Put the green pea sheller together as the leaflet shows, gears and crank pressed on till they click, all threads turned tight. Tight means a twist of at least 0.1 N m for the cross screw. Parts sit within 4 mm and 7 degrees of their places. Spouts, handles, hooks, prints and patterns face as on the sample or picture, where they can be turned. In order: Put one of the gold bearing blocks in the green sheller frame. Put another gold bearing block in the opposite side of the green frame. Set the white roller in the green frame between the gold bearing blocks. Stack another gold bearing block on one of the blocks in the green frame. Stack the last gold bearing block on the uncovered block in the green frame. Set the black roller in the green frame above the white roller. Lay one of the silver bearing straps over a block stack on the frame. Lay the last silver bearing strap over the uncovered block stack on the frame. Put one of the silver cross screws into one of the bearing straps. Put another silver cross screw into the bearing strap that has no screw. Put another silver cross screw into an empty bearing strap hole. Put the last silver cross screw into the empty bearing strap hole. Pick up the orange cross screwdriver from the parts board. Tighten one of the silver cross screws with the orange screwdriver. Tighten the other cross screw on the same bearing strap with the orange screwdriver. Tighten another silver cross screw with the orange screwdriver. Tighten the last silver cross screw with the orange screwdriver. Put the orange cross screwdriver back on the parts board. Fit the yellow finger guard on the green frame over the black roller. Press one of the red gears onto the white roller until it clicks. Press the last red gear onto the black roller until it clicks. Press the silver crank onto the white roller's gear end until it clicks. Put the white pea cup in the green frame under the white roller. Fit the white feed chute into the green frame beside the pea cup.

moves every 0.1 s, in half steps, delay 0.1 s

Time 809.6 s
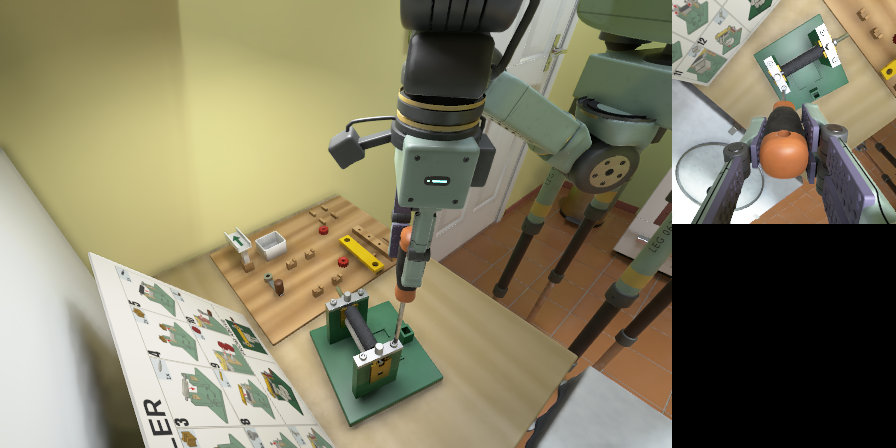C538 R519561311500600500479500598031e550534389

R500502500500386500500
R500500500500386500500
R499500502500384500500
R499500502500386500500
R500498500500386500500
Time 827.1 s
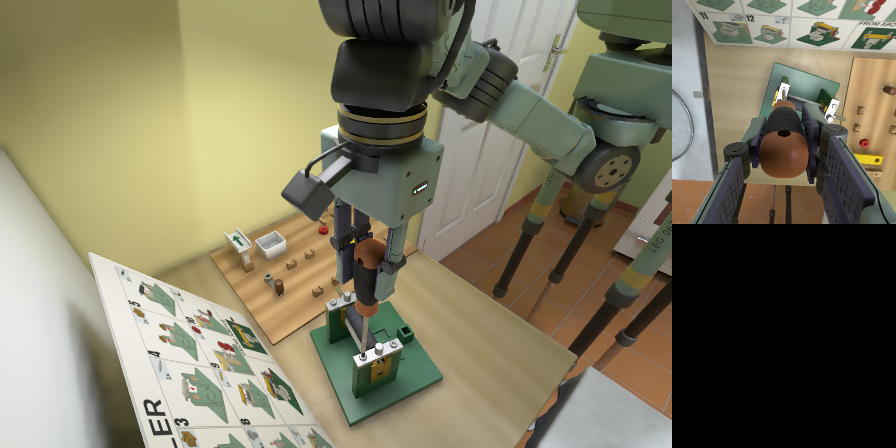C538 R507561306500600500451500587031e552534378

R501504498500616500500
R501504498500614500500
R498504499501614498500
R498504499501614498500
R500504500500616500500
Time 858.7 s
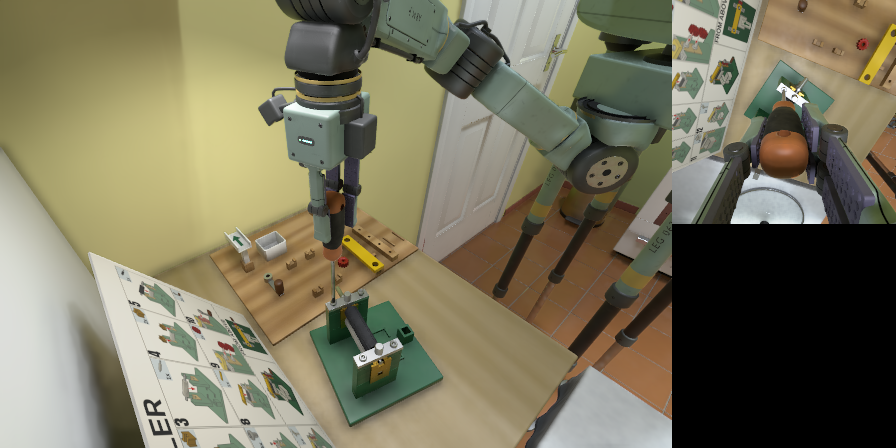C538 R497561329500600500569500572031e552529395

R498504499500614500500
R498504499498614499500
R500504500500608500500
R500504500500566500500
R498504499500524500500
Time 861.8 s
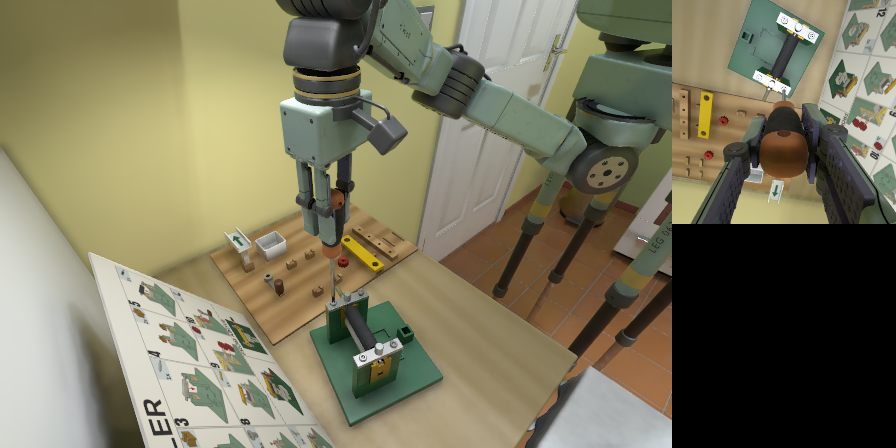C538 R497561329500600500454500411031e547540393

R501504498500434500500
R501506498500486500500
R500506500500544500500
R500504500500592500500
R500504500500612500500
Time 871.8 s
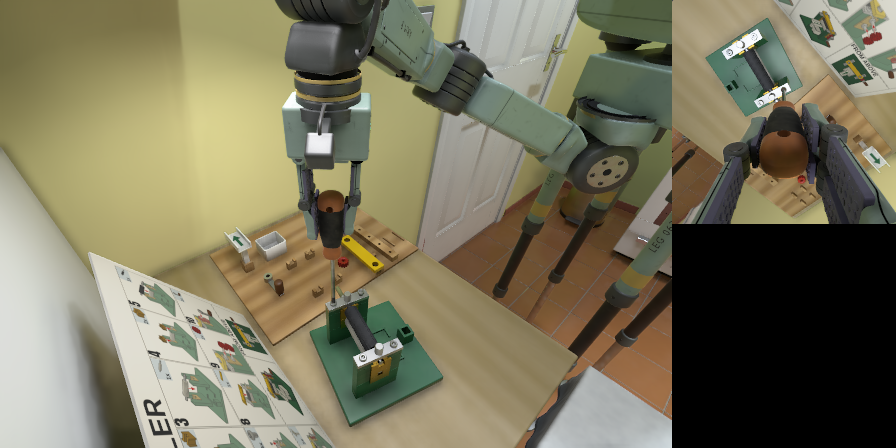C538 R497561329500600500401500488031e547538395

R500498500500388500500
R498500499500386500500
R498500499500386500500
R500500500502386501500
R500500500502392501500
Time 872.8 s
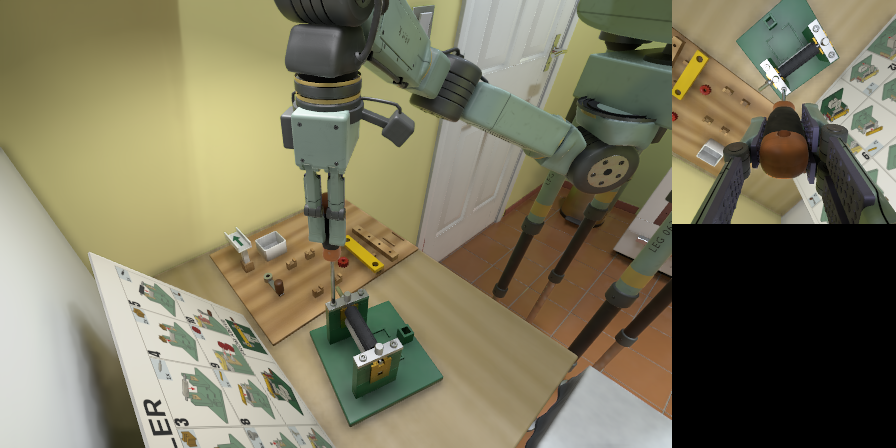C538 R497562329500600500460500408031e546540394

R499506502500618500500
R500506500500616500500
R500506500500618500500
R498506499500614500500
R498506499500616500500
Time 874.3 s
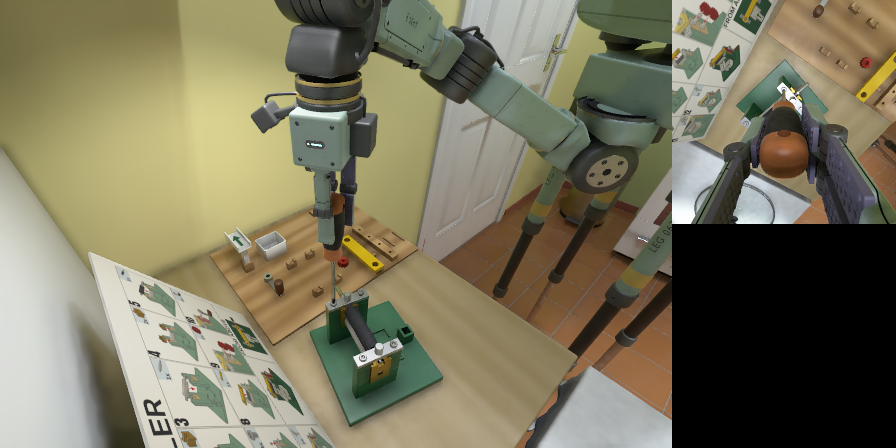C538 R498562329500600500552500586031e551532395

R498506499500616500500
R498506499500614500500e503496502
R498506499500614500500
R498506499500610500500
R499506502500566500500
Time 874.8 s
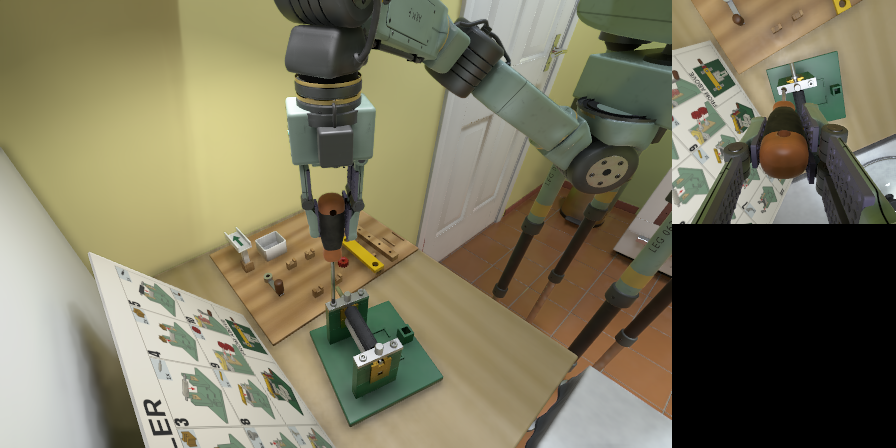C538 R497562329500600500600500497031e552529395

R499506502500524500500
hold
R498506499
R498504499
R498498499
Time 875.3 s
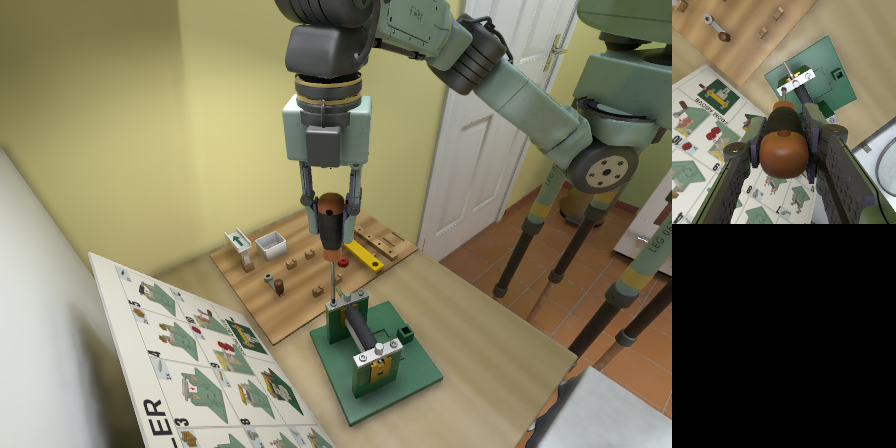C538 R497562329500600500599500487031e553528395

R498492499500494500500
R500492500500458500500
R503498499500418500500
R500504500500398500500
R500502500500394500500
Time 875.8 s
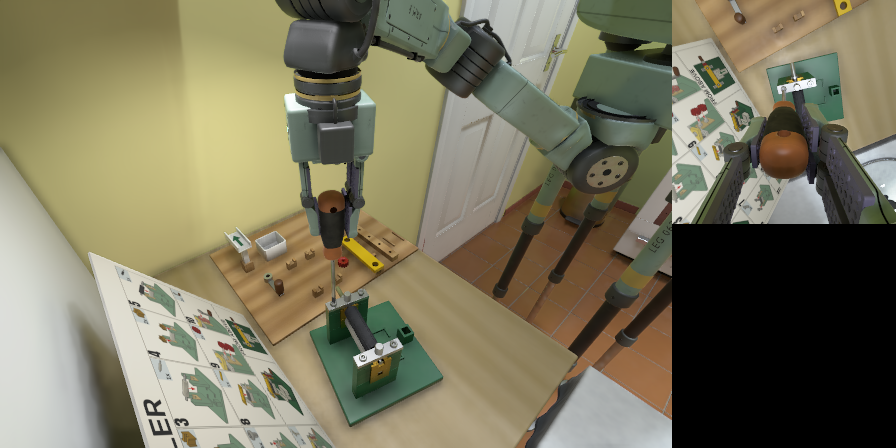C538 R497561329500600500592500538031e552530395

R500500500500396500500
R502502501499394502500
R500502500499392502500
R500500500500394500500
R500500500500396500500
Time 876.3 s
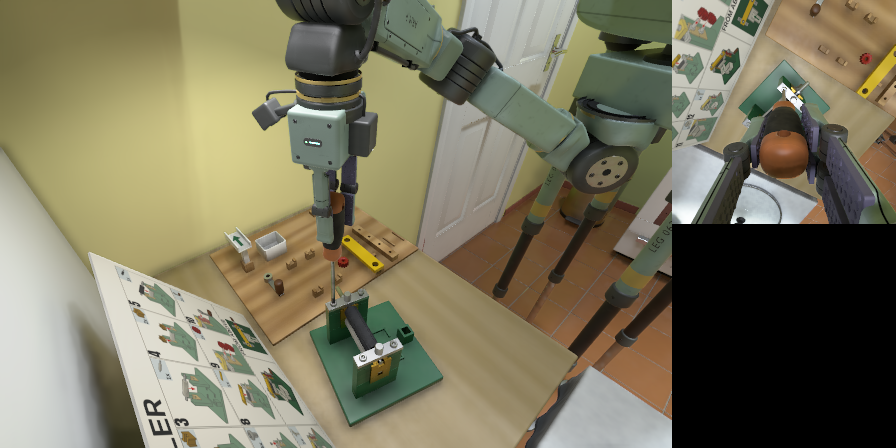C538 R497562329500600500508500600031e550534395

R500500500500394500500
R500500500500394500500
R500500500500396500500
R500500500500396500500
R500498500500396500500
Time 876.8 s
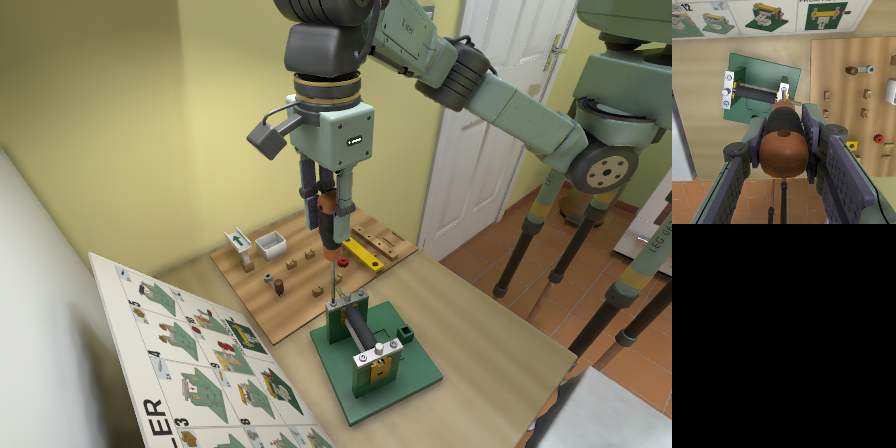C538 R497562329500600500426500568031e548536395

R500498500500394500500
R500502500500402500500
R500506500500440500500
R499508502500480500500
R500506500
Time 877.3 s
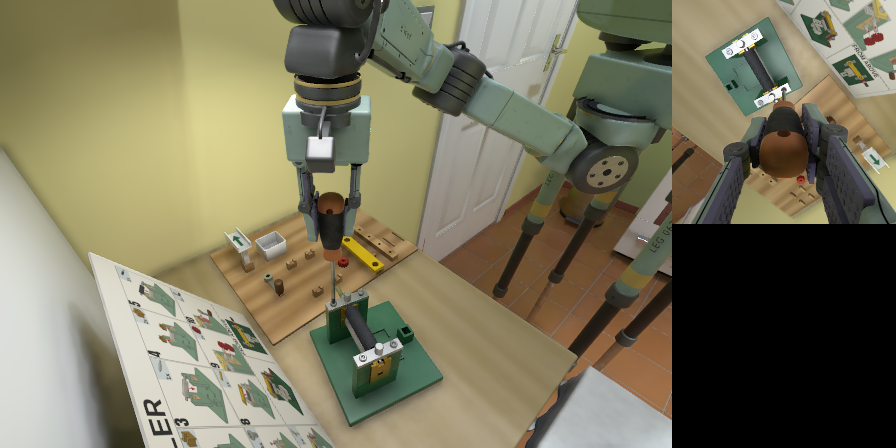C538 R497562329500600500400500507031e547538395

R500508500
hold
hold
R500508500500530500500
R500508500500560500500
R498508499499572497500
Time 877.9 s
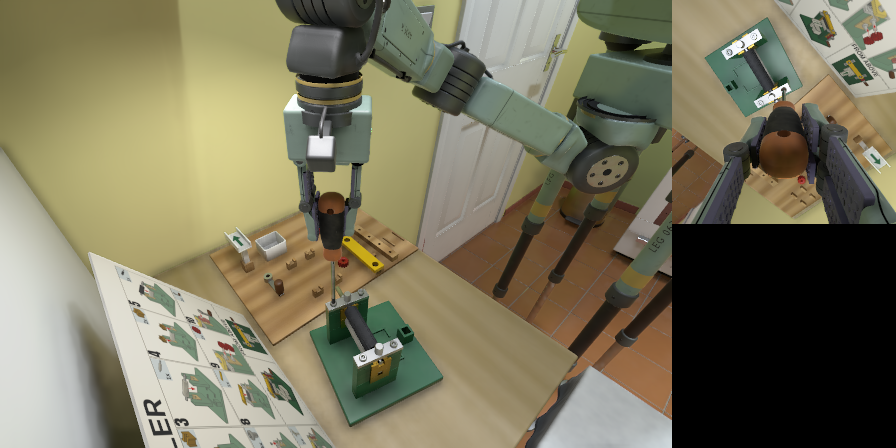C538 R498562329499600500404499528031e548538395

R498508499499572497500
R499508497501572498500
R501508498500572500500
R500508500500574500500
R498508499498572499500
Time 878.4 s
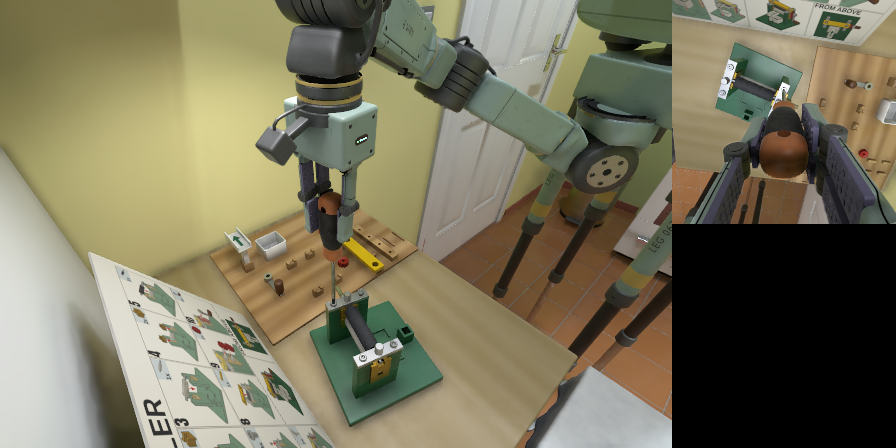C538 R498562329499600500437500578031e549536396

R498508499499572497500
R498508499501572498500
R499508497500570500500
R498508499500572500500
R498508499498572499500
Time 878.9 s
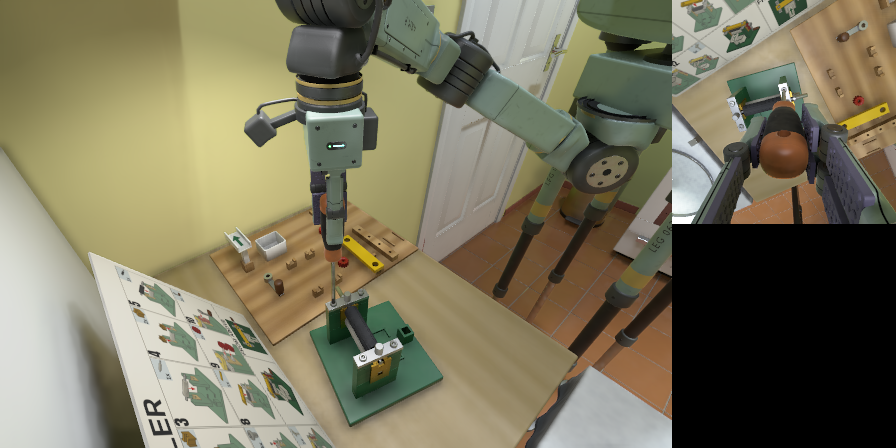C538 R498562329499600500498500600031e550534395

R498508499498572499500
R498508499500572500500e499502502
R498508499500574500500
R498508499498574499500
R498508499498570499500
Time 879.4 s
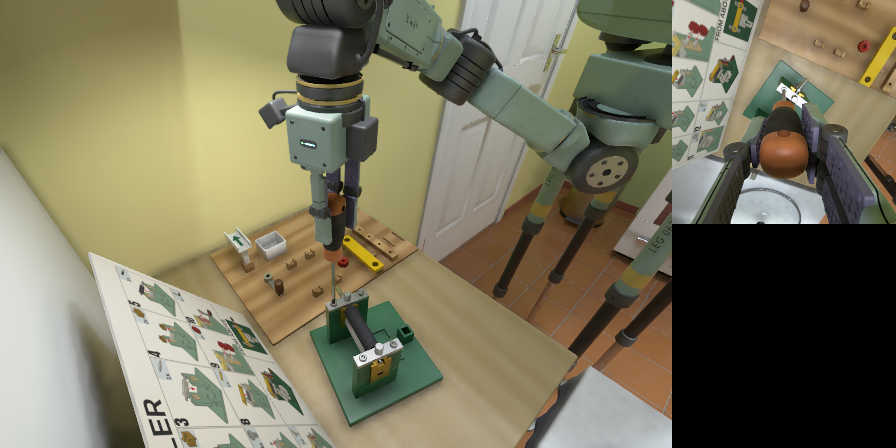C538 R498562329500600500566501575031e550533396

R498500499500494500500
hold
R500500500
hold
hold
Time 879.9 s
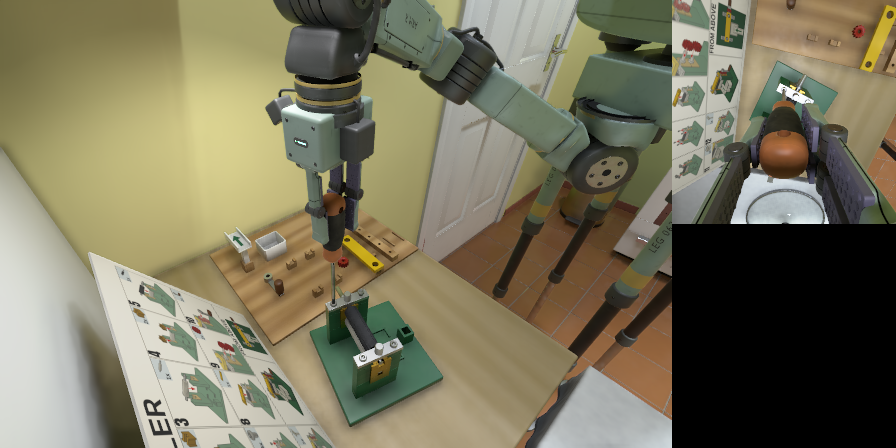C538 R498562329500600500563500577031e550533396

R500482500
R502466501500492500500
R506466501500462500500
R510478503500430500500
R510490506500414500500
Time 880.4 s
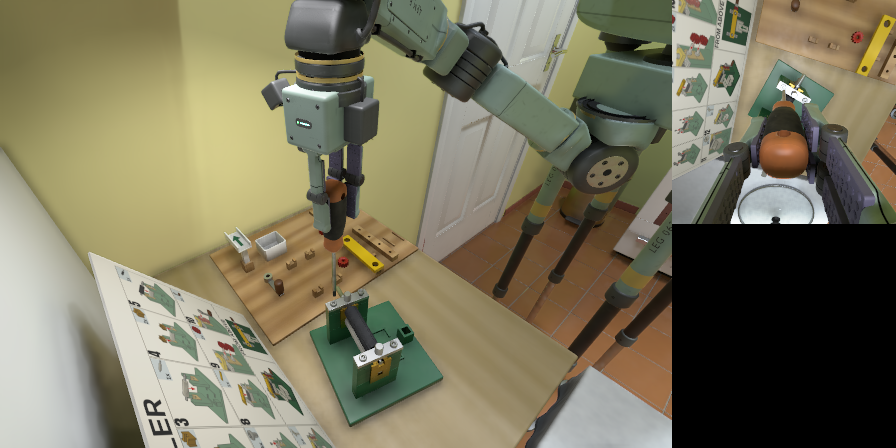C538 R498556329500600500546501589031e551531394

R510498506502408501500
R511500504502402501500
R513500505501404498500
R512500507501404498500
R512500507500402500500
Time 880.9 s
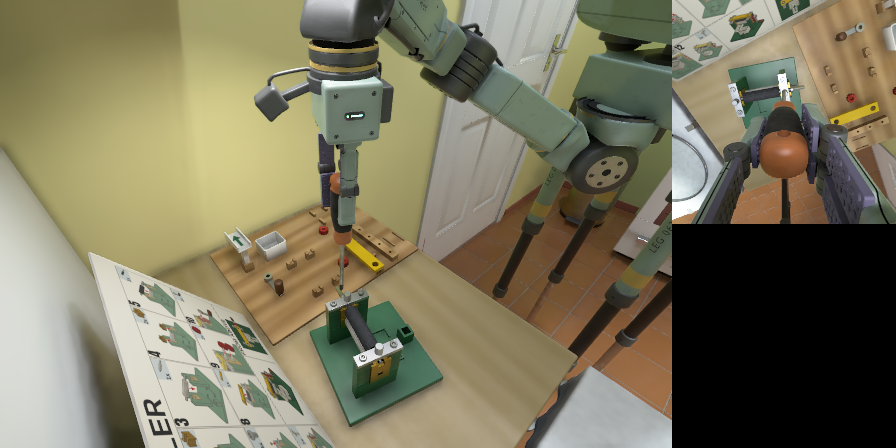C538 R502555331500600500460500592031e550533397

R513500505500404500500
R513500505501404498500
R510500506501404498500
R511500504500404500500
R513500505500406500500e501500514
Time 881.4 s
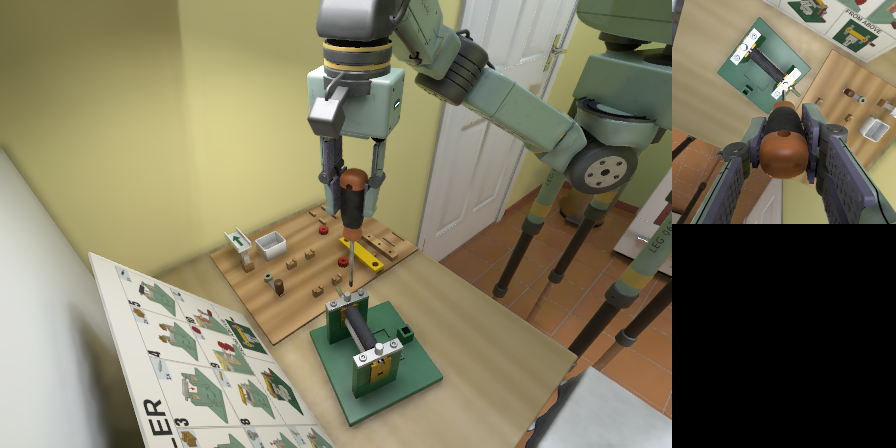C538 R505556333500600500401500515031e549536400

R513498505500404500500e503496514
R510498506501406498500e503498511
R510500506501416498500e501500510
R510504503500436500500e498504511
R506504501500458500500e499506506
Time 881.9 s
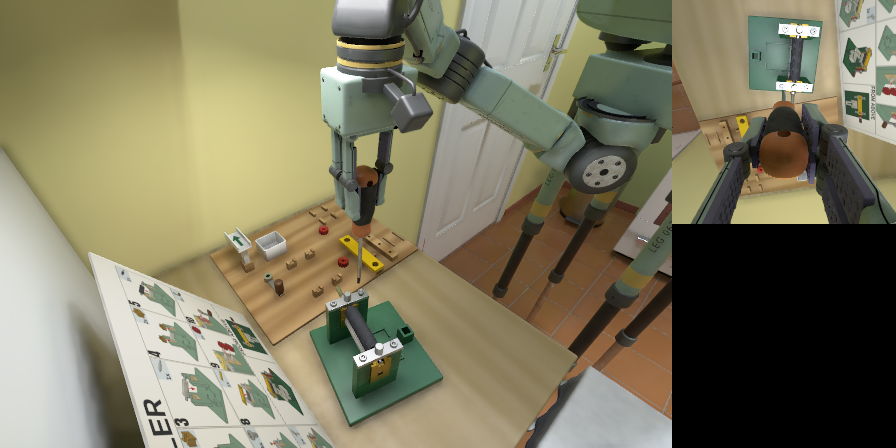C538 R508556334500600500420500439031e549535404

R502502501500478500500
hold
hold
R500508500
R498518499
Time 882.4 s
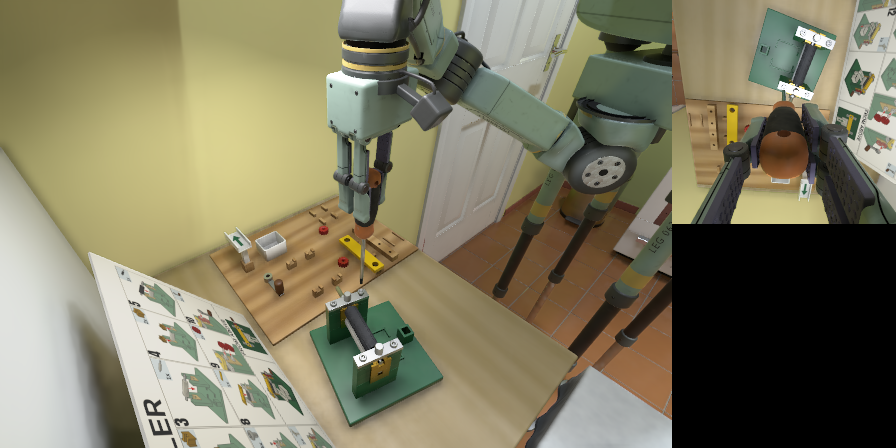C538 R509556334500600500427500432031e549536404

R498518499
R500514500
R500510500
R500510500498506499500
R500506500498548499500
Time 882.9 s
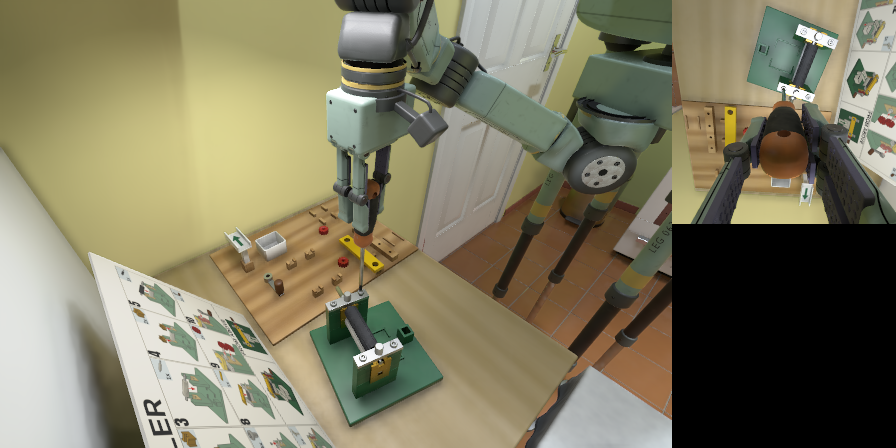C538 R508561334500600500426500432031e548538406

R500502500500592500500
R501502498500612500500
R500502500500614500500
R500502500500614500500
R500502500500616500500
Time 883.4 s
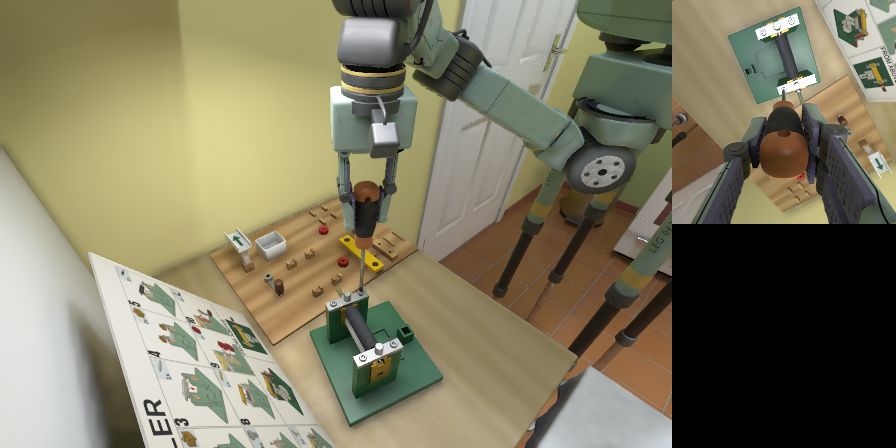C538 R508561334500600500403500526031e551533407

R501502498500616500500
R501502498500612500500
R501502498500616500500e502496501
R498502499500616500500
R498502499498616499500e497504501
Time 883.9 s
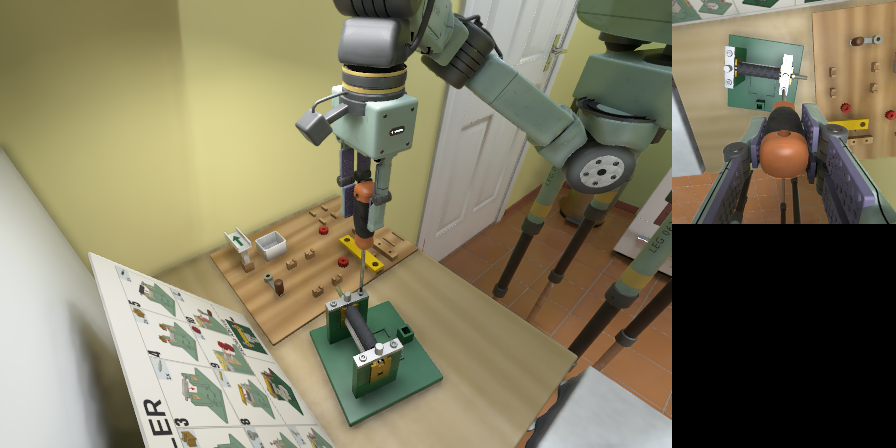C538 R509561334500600500478500598031e553529407

R500502500500616500500
R498504499500614500500e496508500
R498504499500616500500
R498504499500614500500e497504501
R500504500500616500500e498504503
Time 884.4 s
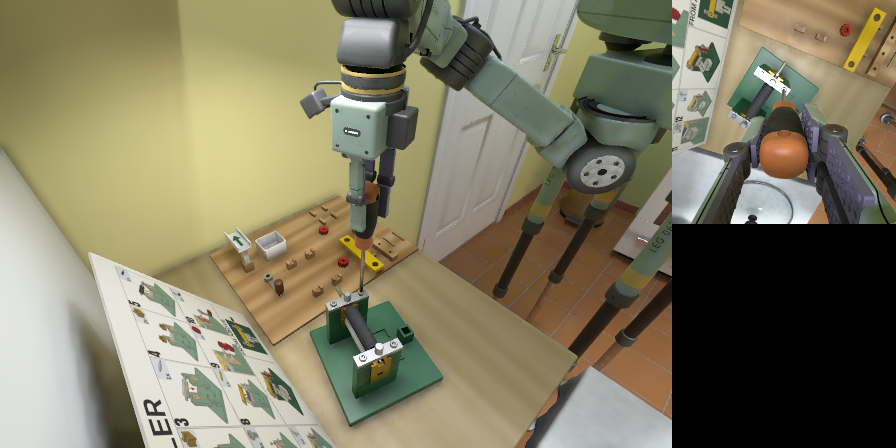C538 R509561334500600500577500564031e553530407

R500504500500616500500
R500504500500608500500
R500504500500566500500
hold
R497502501500502500500
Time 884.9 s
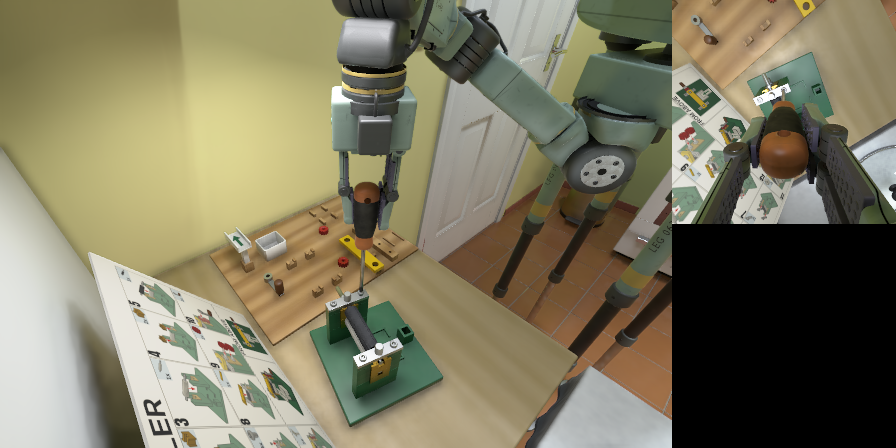C538 R509561334500600500600500496031e555527407

hold
hold
R500496500
R500490500500492500500
R500490500500450500500
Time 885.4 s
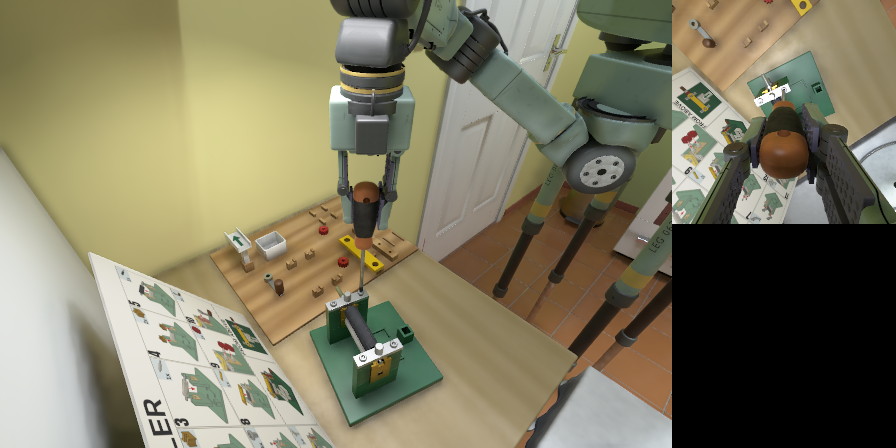C538 R508560334500600500600500498031e555527407

R501496498500408500500
R500502500500390500500
R500502500500388500500
R500500500500386500500
R500502500500388500500
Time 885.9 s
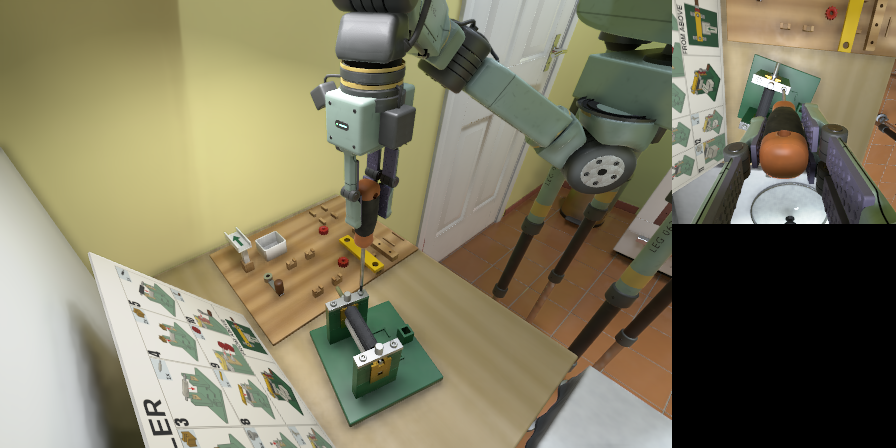C538 R508560334500600500548500588031e551532406

R500502500500388500500
R500500500500384500500e486528496
R502500501500388500500
R500500500500386500500
R500500500500386500500
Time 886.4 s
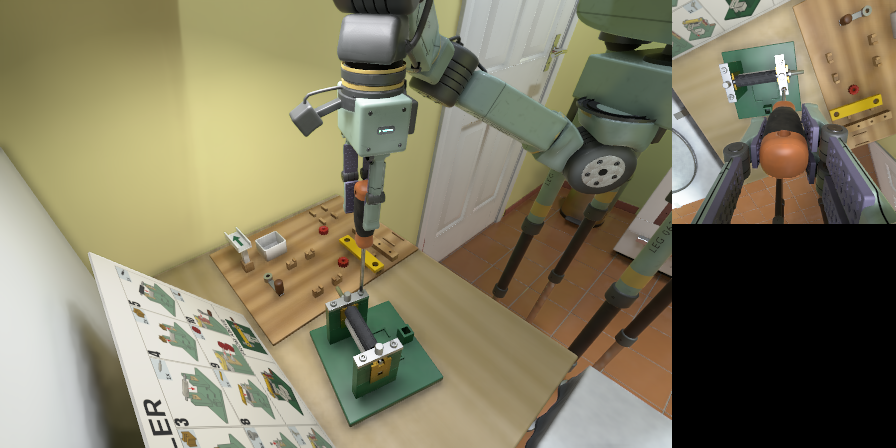C538 R508560334500600500454500589031e548538405

R500500500500386500500
R500500500500386500500e498504499
R500500500500386500500e502496501
R500498500500386500500
R500498500500386500500e500500500
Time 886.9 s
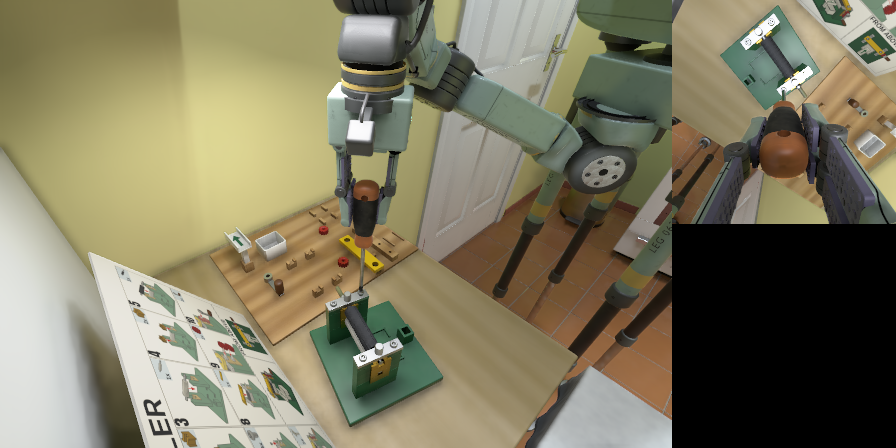C538 R508560334500600500400500500031e547540405

R500500500500386500500e502496501
R500500500500388500500e502498501
R500500500500384500500e500500500
R500500500500384500500e500498500
R500500500500384500500
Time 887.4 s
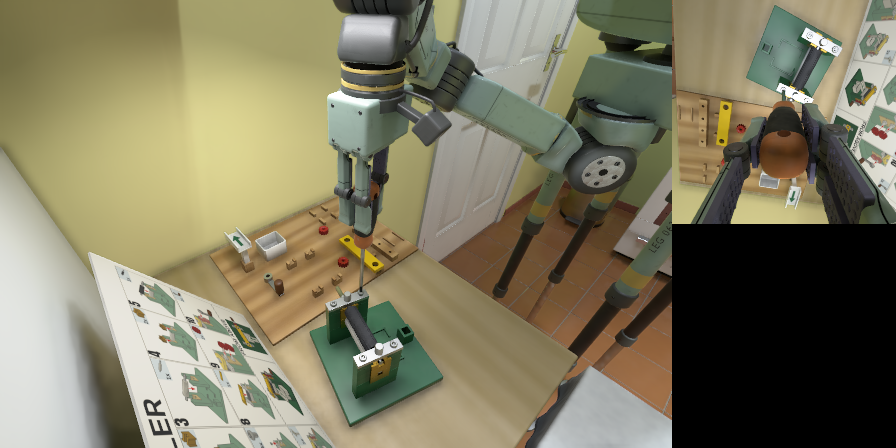C538 R508561334500600500454500411031e547540405

R500500500500394500500e500500500
R500504500500434500500
R500506500500486500500
R500506500500546500500
R500502500500592500500
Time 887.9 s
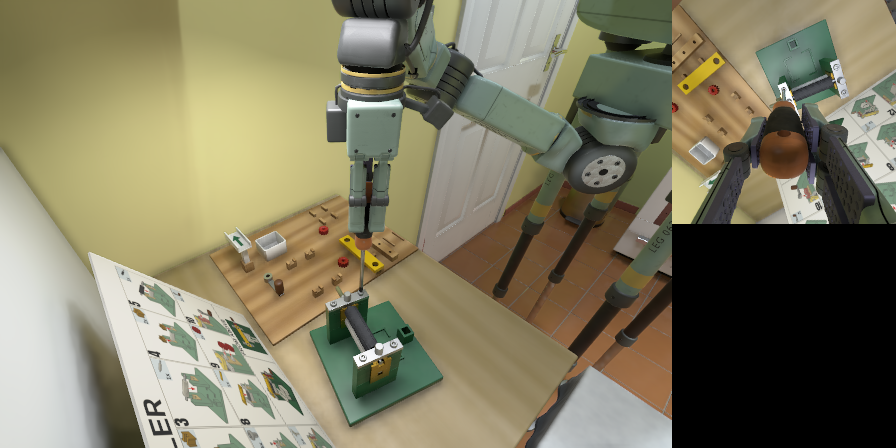C538 R509561334500600500478500402031e547540405

R500504500500610500500
R500504500500614500500
R500504500500616500500
R500504500500614500500
R500504500500614500500
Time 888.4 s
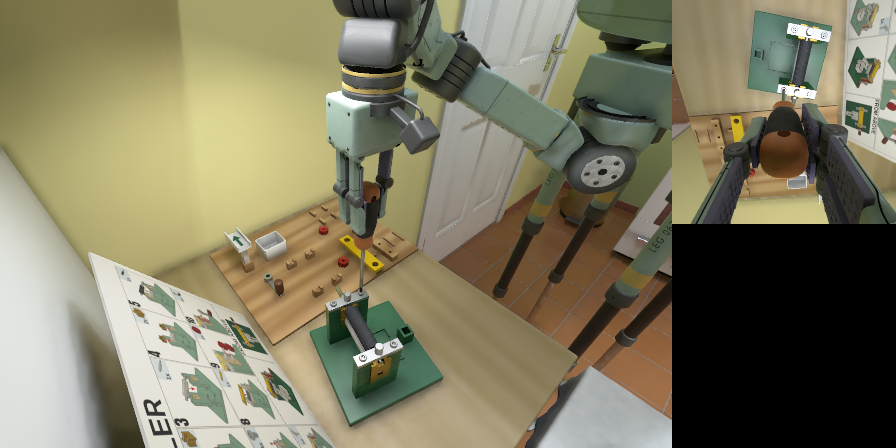C538 R509561334500600500403500474031e550535407

R500504500500614500500
R500504500500614500500
R498504499501614498500
R498504499500614500500e503494499
R501504498500612500500e499502502
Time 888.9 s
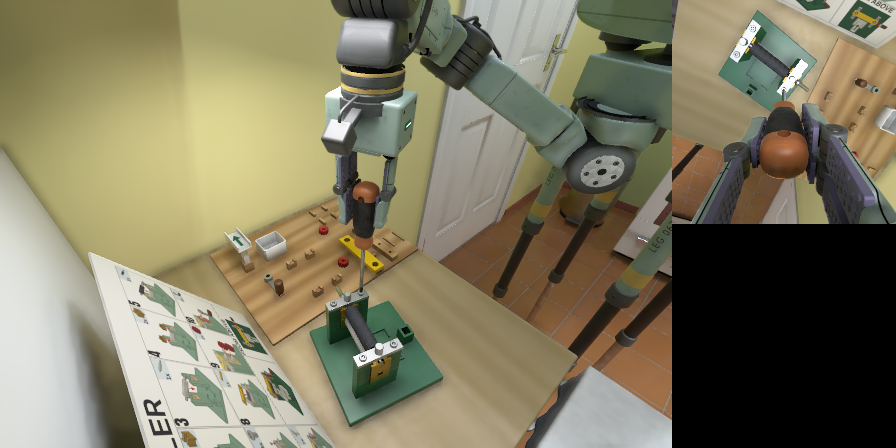C538 R509561334500600500424500565031e553530407

R500504500500616500500e497506501
R500504500500614500500
R500504500500614500500e497504501
R500504500500614500500
R498504499500612500500e498504499
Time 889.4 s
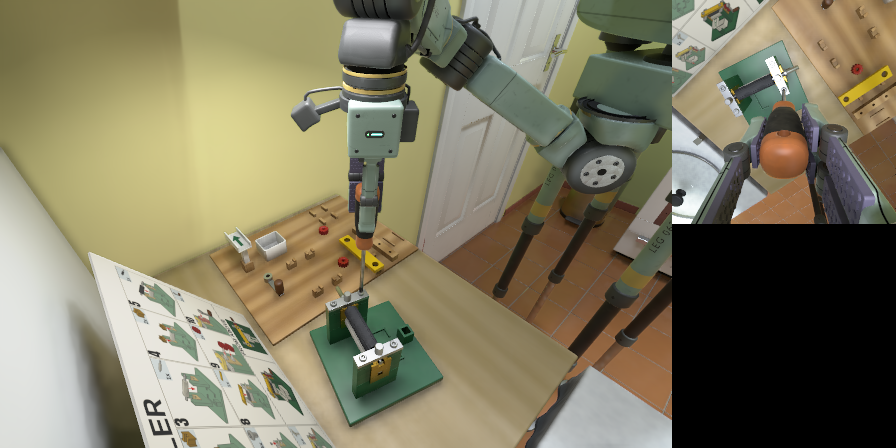C538 R509561334500600500523500597031e553530407

R498504499500614500500
R498504499500614500500e500500500
R500504500500614500500e496506502
R500504500500614500500
R500504500500608500500
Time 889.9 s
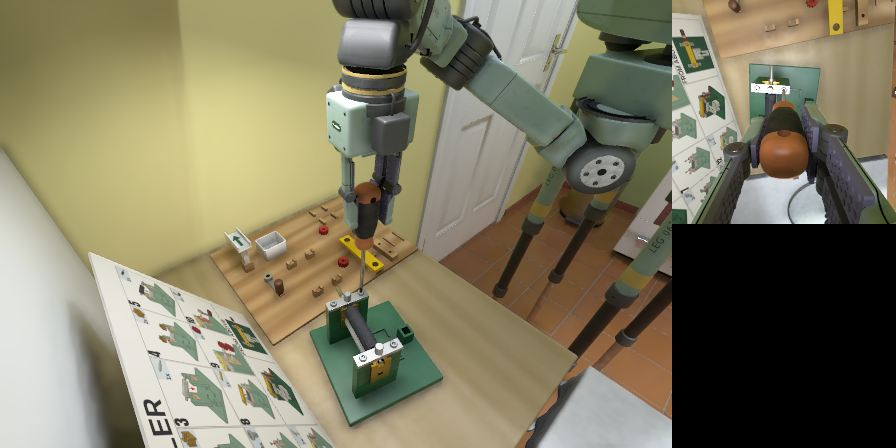C538 R509561334500600500599500515031e553529407

R500504500500564500500
R500504500500524500500
hold
hold
R498496499
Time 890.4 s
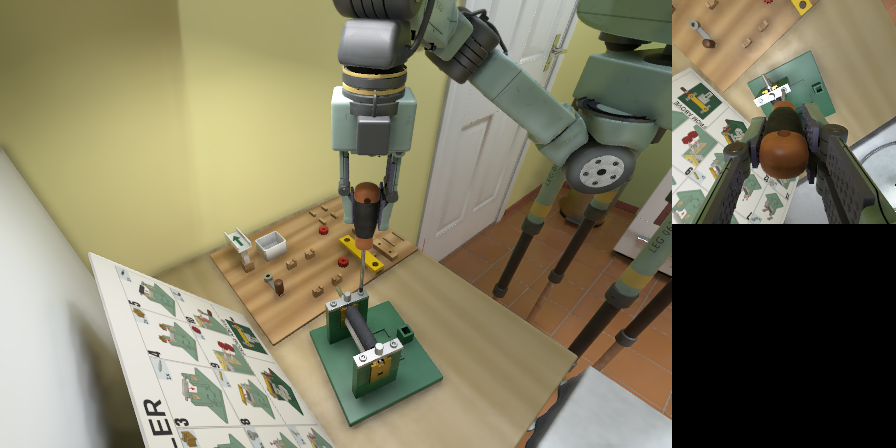C538 R509561334500600500600500495031e554527407

R498490499500490500500
R500492500500450500500
R502498501500408500500
R500502500500390500500
R499502497500388500500
